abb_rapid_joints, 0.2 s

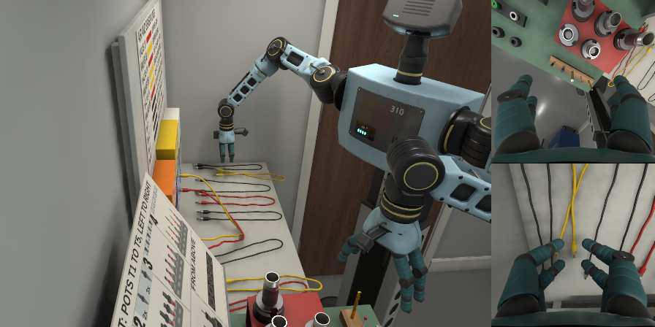R joints 48 107 -105 85 116 -40 -98, 165 -639 892, -2 3 -100, 48 88 1, 24, tips 19 -20 131, 19 20 131, -19 21 131, -19 -21 131. L joints 80 56 -63 102 -92 109 -46, 471 269 1175, 0 0 -100, 0 -100 0, 112, tips 19 66 131, 19 -66 131, -19 -66 131, -19 66 131. Torso joints 824. Base. Camera 952 484 1646, -54 -68 -49, -80 60 5
T_ROB_R: MoveAbsJ [48.4,107.2,-104.8,84.9,116.3,-40.2,-98.5], vmax, fine, tool0;
T_ROB_R: g_MoveTo 24.5;
T_ROB_R: Set_thumb [18.7,-20.3,131.1];
T_ROB_R: Set_index [18.6,20.4,130.8];
T_ROB_R: Set_middle [-18.6,20.5,131.1];
T_ROB_R: Set_ring [-18.6,-20.7,131.3];
T_ROB_L: MoveAbsJ [80.3,56.2,-63.2,101.7,-91.6,109.4,-46.0], vmax, fine, tool0;
T_ROB_L: g_MoveTo 111.7;
T_ROB_L: Set_thumb [18.6,66.1,131.0];
T_ROB_L: Set_index [18.6,-66.1,131.0];
T_ROB_L: Set_middle [-18.6,-66.1,131.0];
T_ROB_L: Set_ring [-18.6,66.1,131.0];
Set_torso [824.4];
Set_base [0.0,0.0,0.0];

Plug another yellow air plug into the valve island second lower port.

T_ROB_R: MoveAbsJ [48.4,100.8,-109.4,79.4,120.0,-35.7,-100.4], vmax, fine, tool0;
T_ROB_R: Set_index [18.6,20.5,130.7];
T_ROB_R: Set_middle [-18.6,20.2,131.0];
T_ROB_R: Set_ring [-18.6,-20.9,131.3];
Set_base [0.1,0.0,0.0];
